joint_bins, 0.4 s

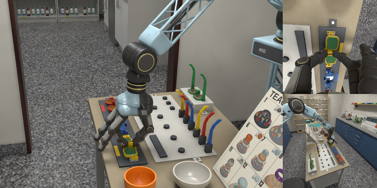R joints -12 57 -11 76 12 43 14, 887 74 38, 8 -1 -100, 96 -28 8, 12, tips 0 -18 175, 30 100 175, 0 17 177, -30 105 173. Torso joints 583. Base. Camera 1350 908 630, -47 -78 -41, -86 50 3

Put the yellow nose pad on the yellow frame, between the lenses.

128 128 128 128 128 128 128 25 128 124 129 128 128 128 128 133 129 128 125 131 128 128 128 128
